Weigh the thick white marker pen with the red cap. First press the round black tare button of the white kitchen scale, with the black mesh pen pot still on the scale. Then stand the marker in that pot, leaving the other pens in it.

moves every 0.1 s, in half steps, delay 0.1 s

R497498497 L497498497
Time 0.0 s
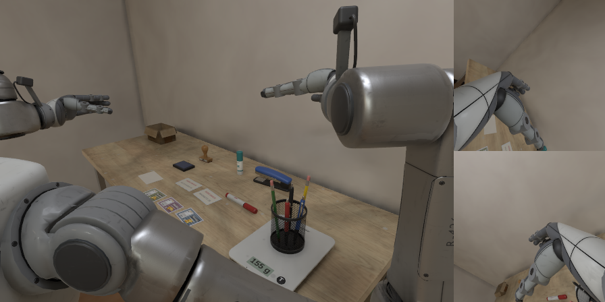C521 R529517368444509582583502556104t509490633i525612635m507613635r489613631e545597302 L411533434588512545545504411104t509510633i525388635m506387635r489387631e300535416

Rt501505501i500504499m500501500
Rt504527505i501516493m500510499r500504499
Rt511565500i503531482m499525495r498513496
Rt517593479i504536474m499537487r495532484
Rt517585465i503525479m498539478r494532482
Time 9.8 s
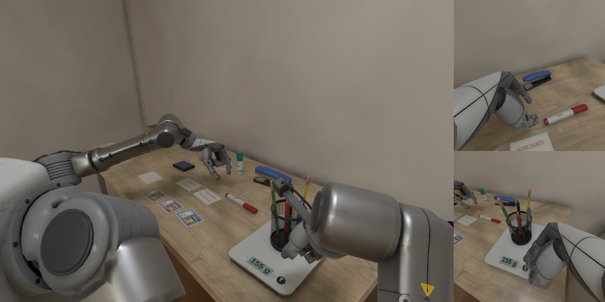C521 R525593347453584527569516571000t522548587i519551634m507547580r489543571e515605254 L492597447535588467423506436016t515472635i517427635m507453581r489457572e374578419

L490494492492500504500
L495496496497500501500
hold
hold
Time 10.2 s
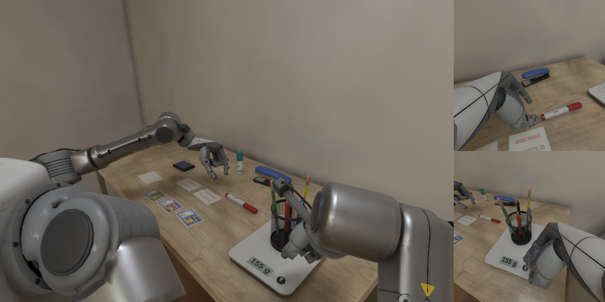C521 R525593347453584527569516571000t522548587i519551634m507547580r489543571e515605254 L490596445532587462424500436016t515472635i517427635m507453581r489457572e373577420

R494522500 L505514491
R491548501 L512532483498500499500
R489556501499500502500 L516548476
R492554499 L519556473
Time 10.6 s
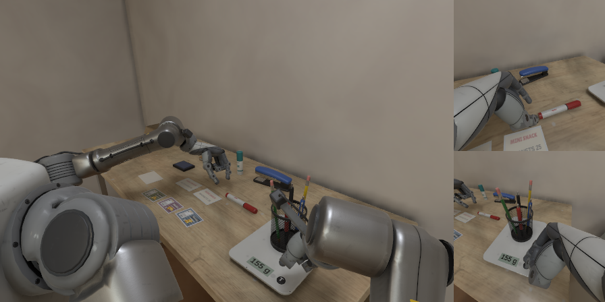C521 R524600348452584527569517571000t522548587i519551634m507547580r489543571e512609254 L492601443532586461423500436016t515472635i517427635m507453581r489457572e374579419

R494544500 L519552475
R496530499 L512538481499500497500
R499514497 L507524485
R499502497 L502514492t501497500
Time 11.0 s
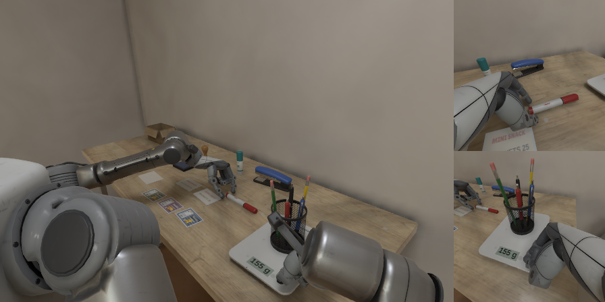C521 R523608348452584527569517571000t522548587i519550634m507547580r489543571e504614253 L496611438533586460423500436016t515472635i517427635m507453581r489457572e377587415

R499486497i499502501 L501506496t501494500i500503501
R501466496
R510444489e541468503 Lt501493500i500504500
R523430480e546458500 Lt501493499i500506499
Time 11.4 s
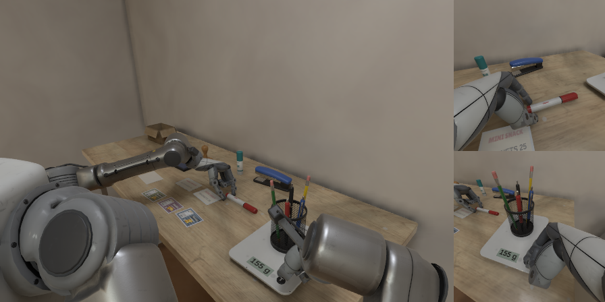C521 R524602347452584526569517570000t522548587i519552635m507547580r489543571e509610253 L496612438533586460423500436012t515469635i517430636m507453580r489457572e377587414

R541430465e537454491 Lt501493499i500507499
R555438453e526456485 Lt501493499i500505500
R555450453e519462487 L499502497t501495500i500504500
R546460462e516470490 Lt501495499i501504499m500500499r500500499
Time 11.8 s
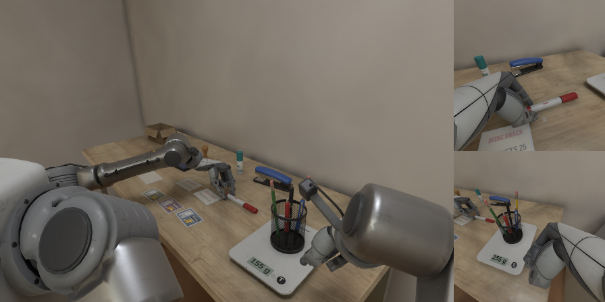C521 R534590339452584527569517571000t522548587i518552635m507547580r489543571e514603251 L496612438533586460423500436005t516465635i517434636m507453580r489457572e377587414

R526476479 Lt501487495i502512495m500500497r500500497
R507490492 Lt502479492i504520492m500500496
Lt502477491i503520492r500500497
L498500499t502477491m500500497r500500497
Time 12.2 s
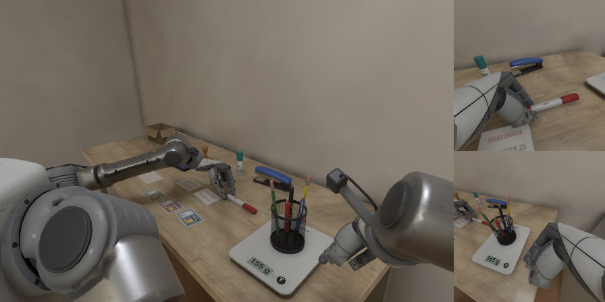C521 R539586336452584526569517571000t522548587i518552635m507547580r489543571e516599250 L497612438533586460423500436003t516463634i518437635m507453577r489457569e377587414

L498494499t502477492m500500497r500500497
L498484499t502478492m500500497r500500497
L499470497t502482494i503517494m500500497r500499497
L499460497t501489497i502510497m500500497r500499497
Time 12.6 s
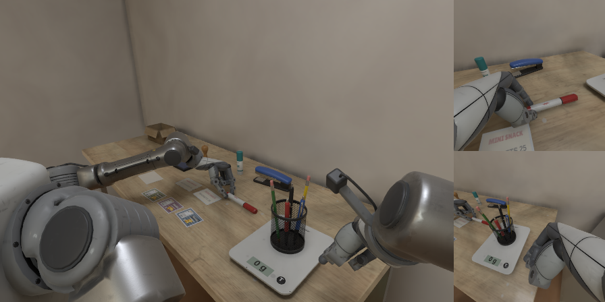C521 R539586336452584526569517571000t522548587i518552635m507547580r489543571e516599250 L497609438533586460423500436002t516463634i517436635m507453573r489456565e377586415

L496468499t500491497i501508497m500500497r500499497
L496482499t500491497m500500497r500499497
L498492499t500490497m500500497
Lt501490497m500499497r500499499
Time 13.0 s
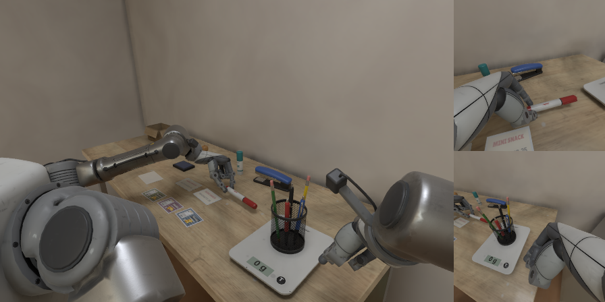C521 R539586336452584526569517571000t522548587i518552635m507547580r489543571e516599250 L497605438533586460423500436003t516463634i517436635m507452570r489455561e377583416

Lt501490497r500498499
Lt500490497
L499496497502502501500t500490497
L500488494504504499500t500491497
L502478488509506499500t500491497
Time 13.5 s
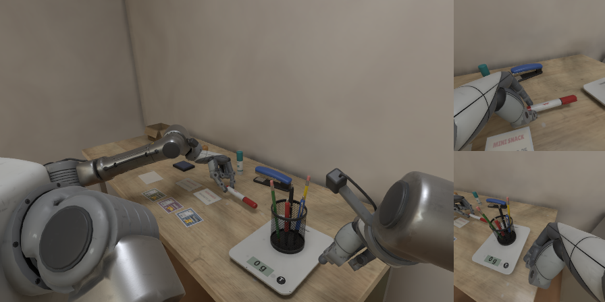C521 R539586336452584526569517571000t522548587i518552635m507547580r489543571e516599250 L497604438532586461423500437004t516463634i517436635m507452568r489453560e378583416

L506460481518512497500t500491497
L511444474525516495500t500490497
L514434469527518494500t500490498
L515434467529520495500t500490498
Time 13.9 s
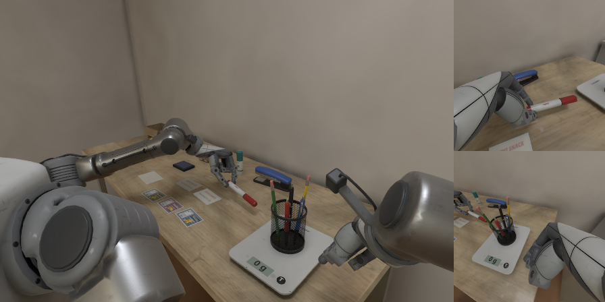C521 R539586336452584526569517571000t522548587i518552635m507547580r489543571e516599250 L498597435531590469418509443004t516464634i517436635m507452568r489453560e378580417

L515434467529522495500t500490497
L513432466530522493500t500490497
L512434468530520493500t500490497
L512436468529520495500t500491497
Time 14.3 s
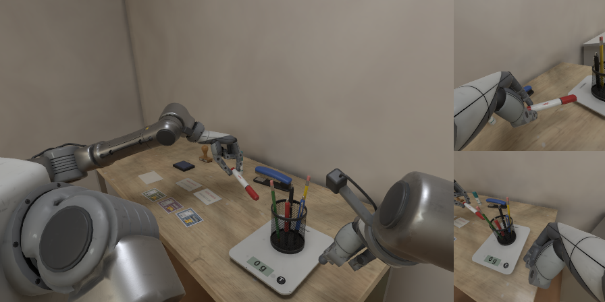C521 R539586336452584526569517571000t522548587i518552635m507547580r489543571e516599250 L502582428532594486411525463004t516463634i517436635m507452568r489453560e380570419

L514438464529522495500t500491497
L514442463529522495500t500491497e512458502
L515450461529520495500t500490497e513462500
L517458461529520495500t500490497e511470497
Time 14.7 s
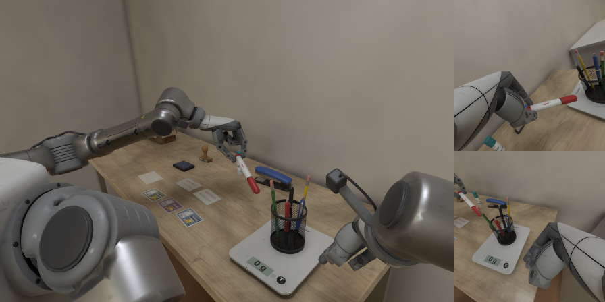C521 R539586336452584526569517571000t522548587i518552635m507547580r489543571e516599250 L506569421534594502408534484004t516464634i517436635m507452568r489453560e382561419

L518464457530522493500t500490497e516472497
L519466456530522493500t501489497i502510497e516476495
L519466456529520495500t500491497i501509497
L519468456529520495500t500491497
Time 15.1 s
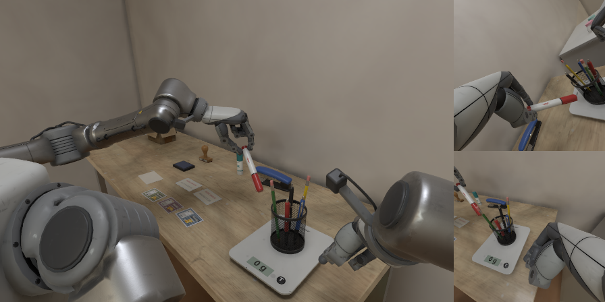C521 R539586336452584526569517571000t522548587i518552635m507547580r489543571e516599250 L511561413540590517408539507004t516463634i517436635m507452568r489453560e386555418

L519468456530520493500t500491497
L518468457530522493500t501489497i502510497
L515468459529522495500t500490497i501509497
L516468457529520495500t500489497i501510497
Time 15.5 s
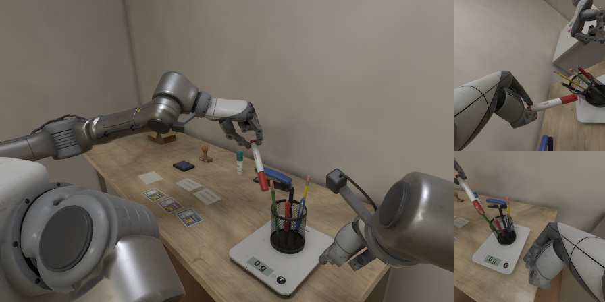C521 R539586336452584526569517571000t522548587i518552635m507547580r489543571e516599250 L515555405547583530413539530004t516463634i517436635m507452568r489453560e389550417

L519468456530520493500t501487496i502513496e516460490
L519468456530522493500t500489497i501510497e514440490
L515468459529520495500t500487496i502513496e512444489
L515470459529520495500t501485495i503515495e515454486
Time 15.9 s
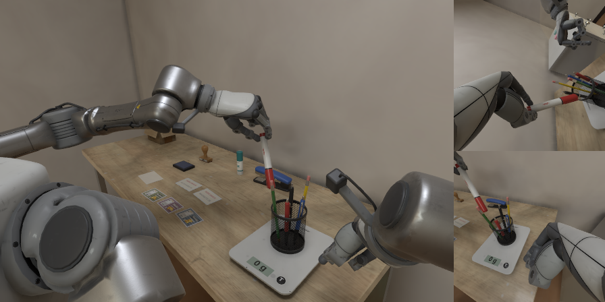C521 R539586336452584526569517571000t522548587i518552635m507547580r489543571e516599250 L520548396556573540421533551004t516463634i517436635m507452568r489453560e391539415

L517470459527520494500t500487496i502512496
L516472463527520496500t500490497i501510497
L509478471520514496500t500487496i501512496
L504486482512508495500t501485495i502514494
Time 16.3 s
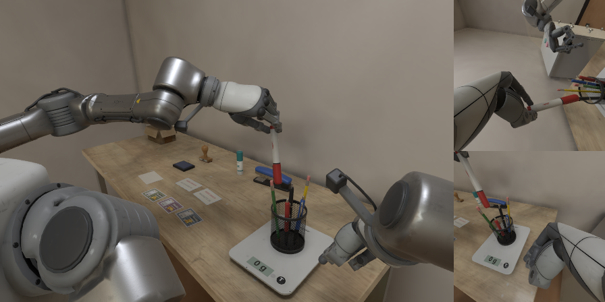C521 R539586336452584526569517571000t522548587i518552635m507547580r489543571e516599250 L524542388564562545430523567004t516463634i517436635m507452568r489453560e394531412

L501492492505504497500t500491498i501509497
L499496496t500491497
Lt500491497
Lt500490497
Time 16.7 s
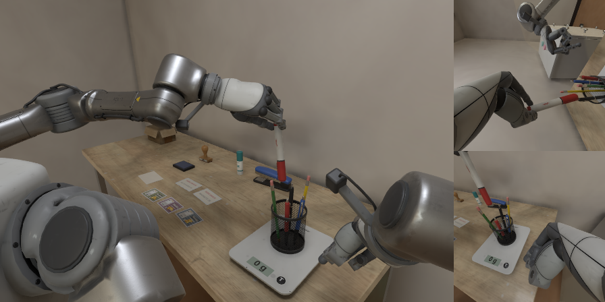C521 R539586336452584526569517571000t522548587i518552635m507547580r489543571e516599250 L525540387566559546432522570004t516464634i517436635m507452568r489453560e394531412

Lt500491497
Lt500491498
L496500499t500491498
L497514497t500491498
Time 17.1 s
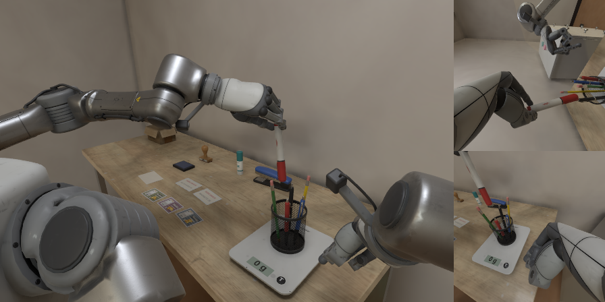C521 R539586336452584526569517571000t522548587i518552635m507547580r489543571e516599250 L525540387566559546432522570004t516464634i517436635m507452568r489453560e394531412

L498530493500498500500t500490497e506518500
L501548492499496497500t500490497e504518501
L502562488t500490497e506522500
L502568486501498498500t500491497e509520497
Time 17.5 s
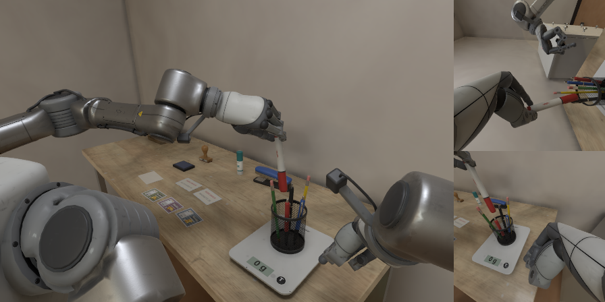C521 R539586336452584526569517571000t522548587i518552635m507547580r489543571e516599250 L526550386566559547431523568004t516463634i517436635m507452568r489453560e395536413

L505568485t500491497e512522495
L506566487t500490497i502511497e512522495
L504564489t500491497i502509497e513516494
L501562492t500491498e508514496
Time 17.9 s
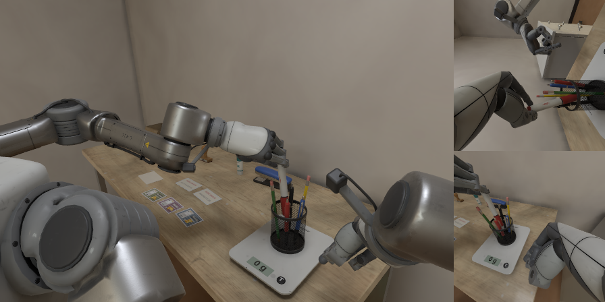C521 R539586336452584526569517571000t522548587i518552635m507547580r489543571e516599250 L527565383566559547430523568004t516464634i517436635m507452568r489453560e396540412

L500556494t500491498e508514496
L499546496t500490497e508512496
L499538496t500490497e505510497
L499526497t500490497e505508497
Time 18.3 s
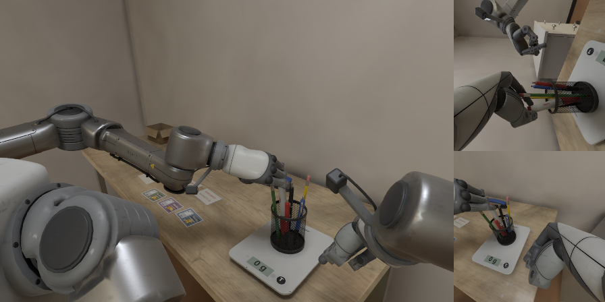C521 R539586336452584526569517571000t522548587i518552635m507547580r489543571e516599250 L527576382566559547430523568004t516464634i518436635m507452568r489453560e397543412

L497516497t500491497e503502499
Lt500491497e503500499
Lt500491497
Lt501490497
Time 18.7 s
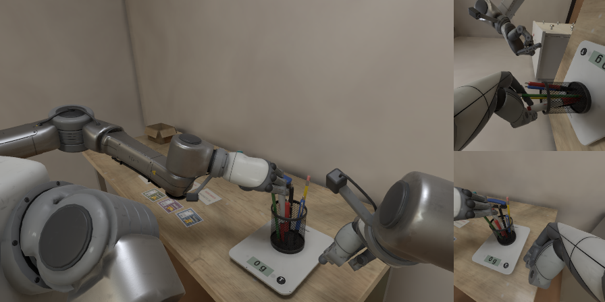C521 R539586336452584526569517571000t522548587i518552635m507547580r489543571e516598250 L527579382566559547431523568004t516464634i518436635m507452568r489453560e398543412

Lt501490497
L498498499t500493498i500507498
L498498499498500499500t500498499i500502499e503492497
L501498498t500501500i500499500e506492496
Le506496496
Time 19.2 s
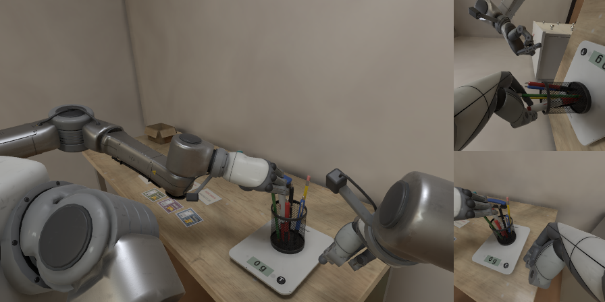C521 R539586336452584526569517571000t522548587i518552635m507547580r489543571e516599250 L527579382566559547431524568005t516464634i517436635m507452568r489453560e398543411

L498496499t500501500i500499500
L496488501i500499500
L495476503t500503500i500497500e501468496
L492456506m500500502r500501502e498436493
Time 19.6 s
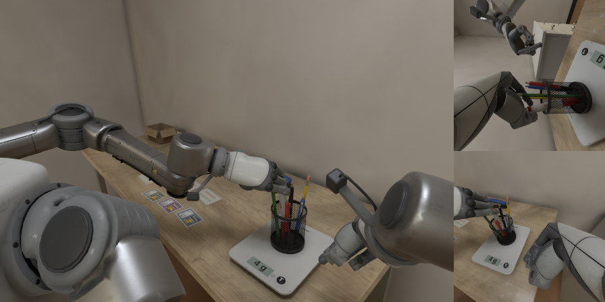C521 R539586336452584526569517571000t522548587i518552635m507547580r489543571e516599250 L528577383566559547431524568007t516466634i518434635m507452568r489453560e397539411

L489438509t499503500i499497500m500501505r500501505e490420492
L474430508m500501506r500501505e478422497
L458430505i499499500r500501506
L434440497m500502505r500501505
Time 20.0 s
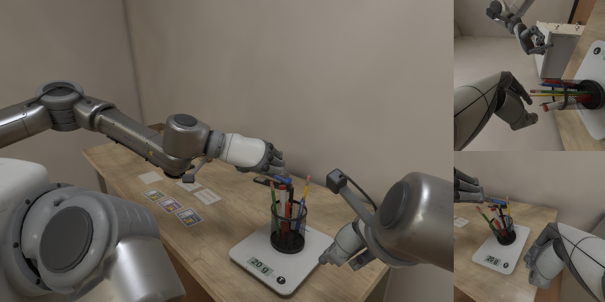C521 R539586336452584526569517571000t522548587i518552635m507547580r489543571e516599250 L525566385566559547431524568011t515469634i517430635m507453572r489454564e394527411

L413452489i500499500m500502505r500502505
L403458488
L403460488m500500502r500501502
L420466487m500499501
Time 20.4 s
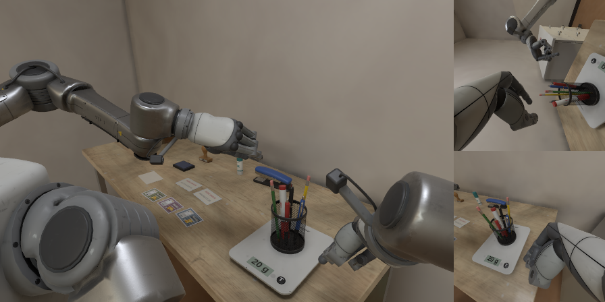C521 R539586336452584526569517571000t522548587i518552635m507547580r489543571e516599250 L508555383566559547431524568011t515469634i517429635m507455578r489456570e380515415

L440476489m500499501
L468488494
L489494496m499499501
Lm499499501
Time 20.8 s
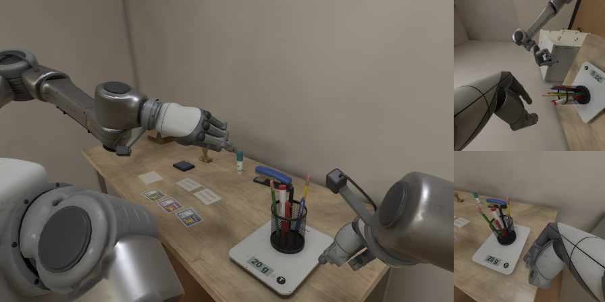C521 R539586336452584526569517571000t522548587i518552635m507547580r489543571e516599250 L495550381566559547431524568012t515469634i517429635m507454579r489456571e369509416

hold
Lm500499501
hold
hold
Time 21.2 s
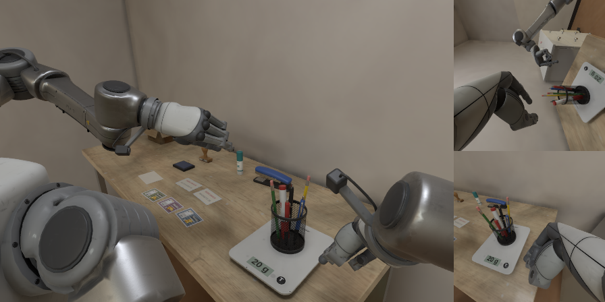C521 R539586336452584526569517571000t522548587i518552635m507547580r489543571e516599250 L495550381566559547431524568012t515469634i517429635m506453580r489456571e369509416

hold
hold
hold
hold
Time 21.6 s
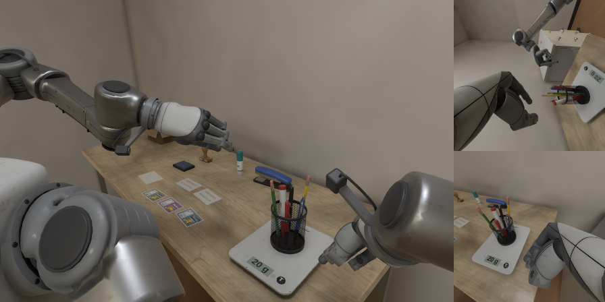C521 R539586336452584526569517571000t522548587i518552635m507547580r489543571e516599250 L495550381566559547431524568012t515469634i517429635m507453580r489456571e369509416

hold
hold
hold
hold
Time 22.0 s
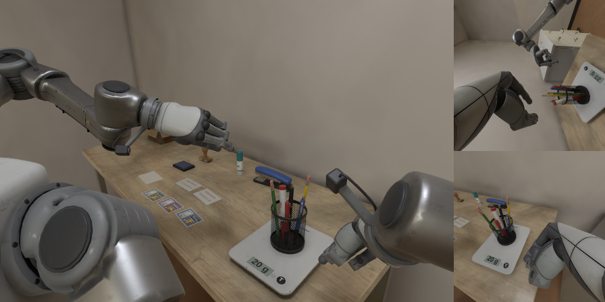C521 R539586336452584526569517571000t522548587i518552635m507547580r489543571e516599250 L495550381566559547431524568012t515469634i517429635m507453580r489456571e369509416

done
